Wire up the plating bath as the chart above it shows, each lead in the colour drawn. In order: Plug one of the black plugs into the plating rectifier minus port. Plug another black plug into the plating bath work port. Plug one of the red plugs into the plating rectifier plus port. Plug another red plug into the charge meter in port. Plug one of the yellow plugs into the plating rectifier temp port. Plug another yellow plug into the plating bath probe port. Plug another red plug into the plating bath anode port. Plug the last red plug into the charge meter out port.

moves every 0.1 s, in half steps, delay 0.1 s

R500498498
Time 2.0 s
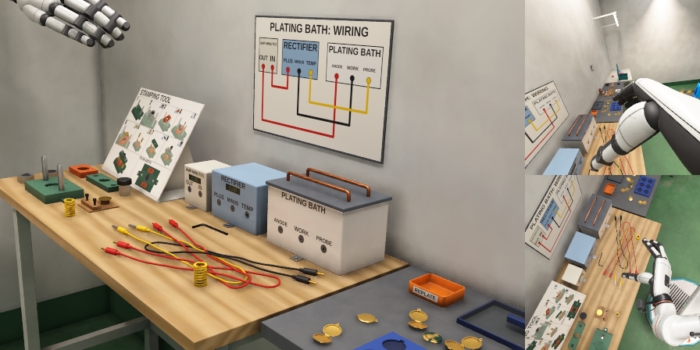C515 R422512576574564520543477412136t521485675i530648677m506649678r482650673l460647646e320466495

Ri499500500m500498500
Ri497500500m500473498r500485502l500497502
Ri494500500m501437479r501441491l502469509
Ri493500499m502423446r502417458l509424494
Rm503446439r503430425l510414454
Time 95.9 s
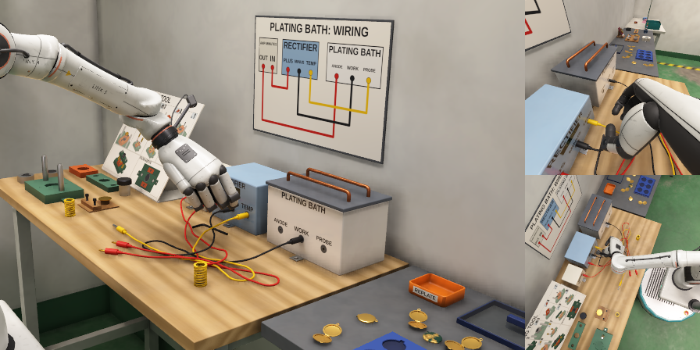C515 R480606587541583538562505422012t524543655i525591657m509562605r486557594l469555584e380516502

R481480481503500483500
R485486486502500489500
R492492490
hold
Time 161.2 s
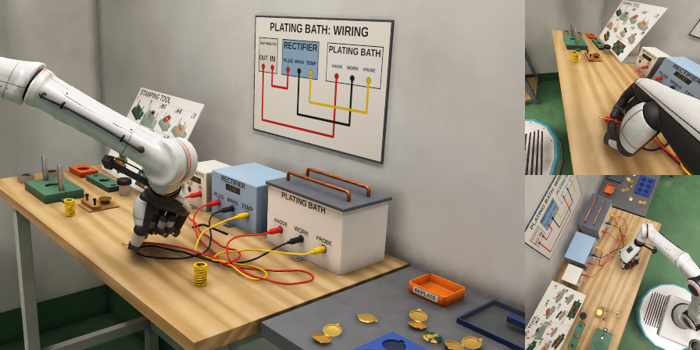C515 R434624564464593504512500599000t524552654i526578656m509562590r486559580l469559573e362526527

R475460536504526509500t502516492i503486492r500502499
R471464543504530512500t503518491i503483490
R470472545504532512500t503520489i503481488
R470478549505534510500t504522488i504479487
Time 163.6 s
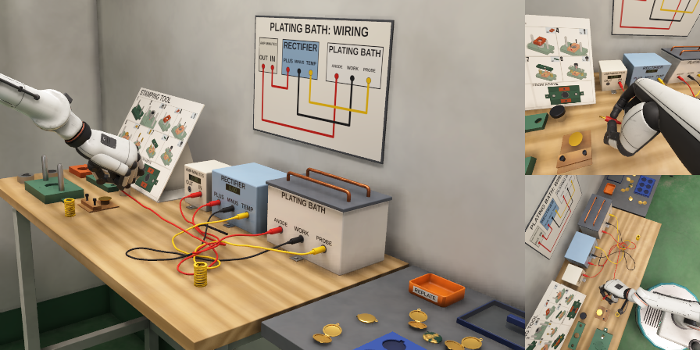C515 R411608627494587549599500512000t524553654i526578656m509564589r486561579l469559572e314515521

R505500522500520500500
R509500524500522500500
R514500527500528500500
R520504529498532499500
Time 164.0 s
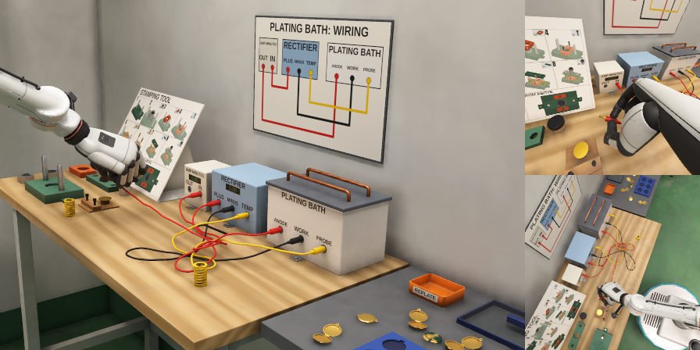C515 R413609633502587550600500495000t524553654i526578656m509564589r486561579l469559572e318515525

R525504527498534499500
R531506526498536499500
R534506521497536498500
R536508515493536496500
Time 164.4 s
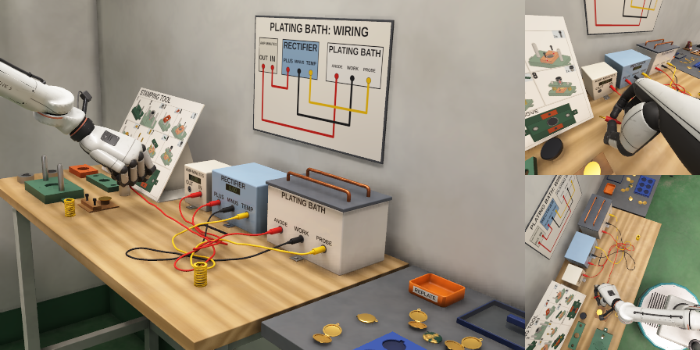C515 R421610638515587546595499470000t524553654i526578656m509564589r486561579l469559572e326515536

R536508510492536498500
R537510509491536499500
R536512506490536501500
R537514501490534501500
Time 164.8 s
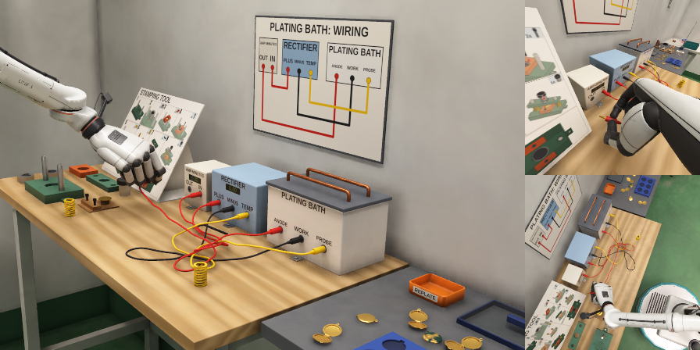C515 R429612640527590534584496445000t524553654i526578656m509564589r486561579l469559572e333519550

R537514501491534499500
R537516501493534500500
R534518502493532500500
R532520501494526501500
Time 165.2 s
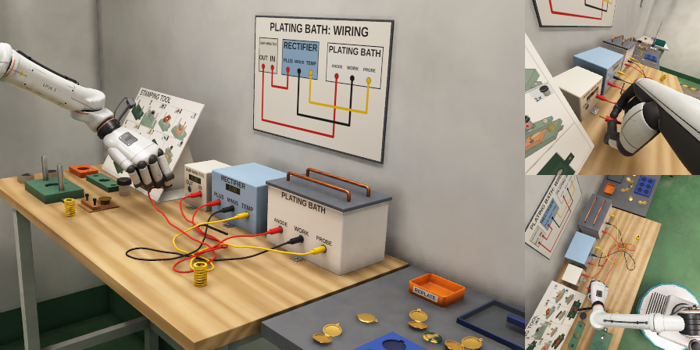C515 R438616640534592521567493426000t524553654i526578656m509564589r486561579l469559572e341526564

R527518502497518501500
R520514503497510501500t503523487i505477485
R511508502
R506504499
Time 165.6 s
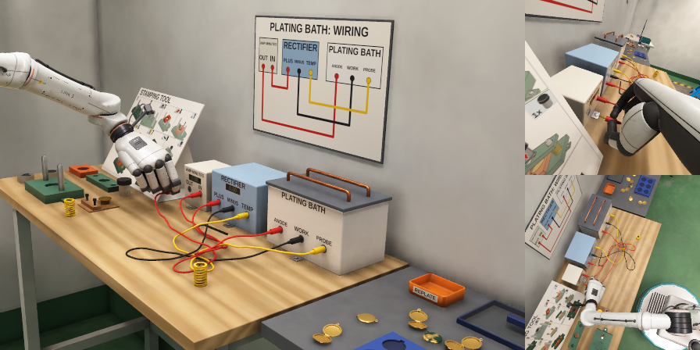C515 R442619641534593516560491421000t524553654i526578656m509564589r486561579l469559572e346531570

R503498499501500498500
hold
R499498497
hold
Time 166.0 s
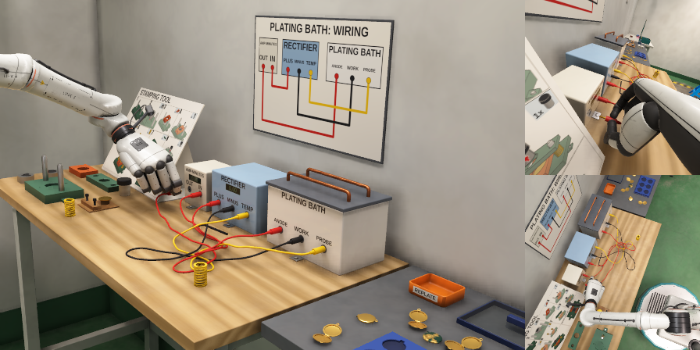C515 R443620641535592516560491421000t524553654i526578656m509564589r486561579l469559572e346531570

hold
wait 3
R503498502505502503500
R507498507509504505500
R509498508510504506500
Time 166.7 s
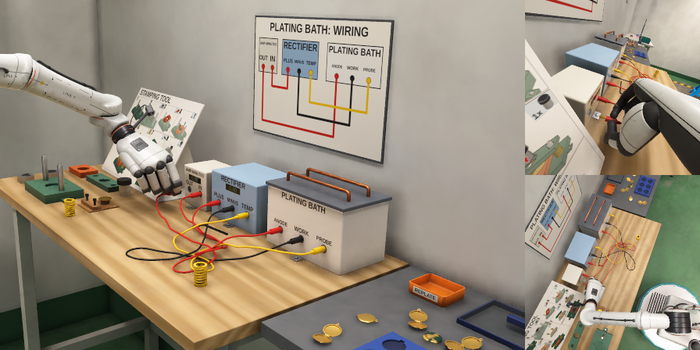C515 R443619641534592518559494420000t524553654i526578656m509564589r486561579l469559572e347531570

R509498508510504506500
R510498506
R510498504
R507498504
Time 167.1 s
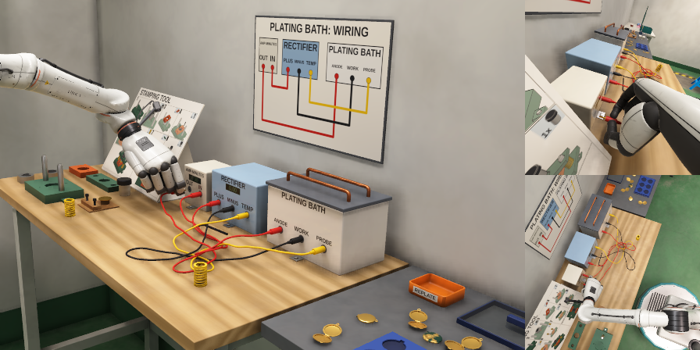C515 R445620644531593522558500418000t524553654i526578656m509564589r486561579l469559572e349532571

R507496504
R507498504
R509498505
R510498506
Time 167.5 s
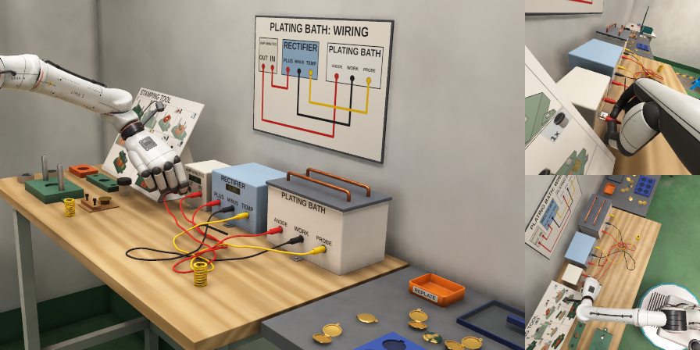C515 R447620645531592522558500418000t524553654i526578656m509564589r486561579l469559572e350534572

R512498507
hold
hold
hold
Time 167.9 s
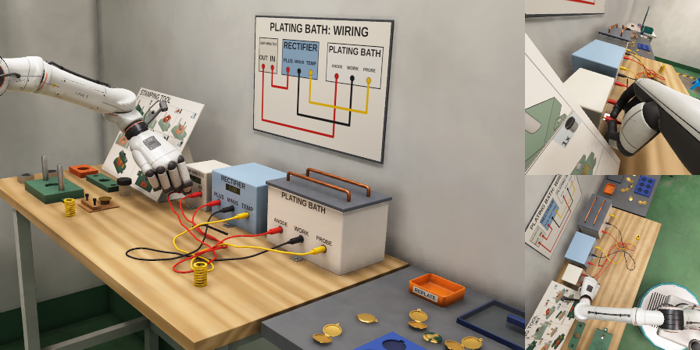C515 R449619646531592522558500418000t524553654i526578656m509564589r486561579l469559572e351535573

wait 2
R503498502
R507498504t502518491i504482489
Rt500506497i501493497
R500498500t500499500i500501500
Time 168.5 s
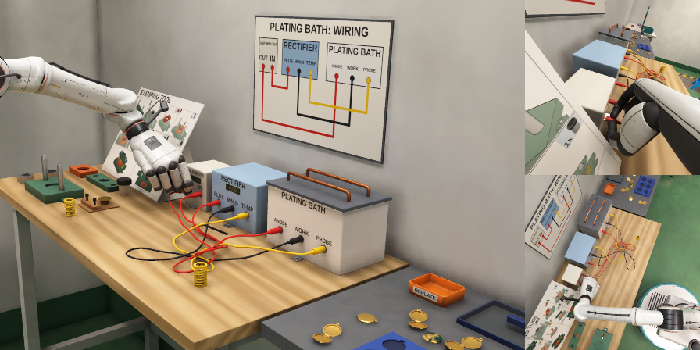C515 R450620647531592522558500418000t524553654i526578656m509564589r486561579l469559572e351536574

R495500497t501498500
R489500491t501498500i500502500
R482502484t500497500i500502500
R477502481t500505498i500496498m499498517r500496514l501496512
